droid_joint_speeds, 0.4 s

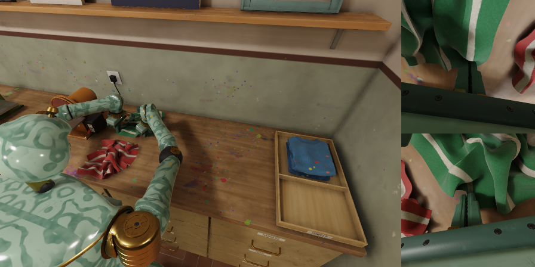R joints 89 -5 -65 49 -136 93 -51, 640 91 16, 13 38 -91, 95 -31 0, 2. L joints 106 29 -98 69 121 -115 -13, 631 261 17, 0 25 -97, -100 1 0, 2. Torso joints 219. Base. Camera -4 -439 738, 70 22 -68, 29 -96 -1

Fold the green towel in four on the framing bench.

[0.09, 0.05, 0.00, 0.09, 0.03, 0.10, 0.02, 0.99, 0.11, -0.02, 0.00, -0.01, 0.14, -0.13, 0.06, 0.98, 0.000, 0.000, 0.000, 0.000]
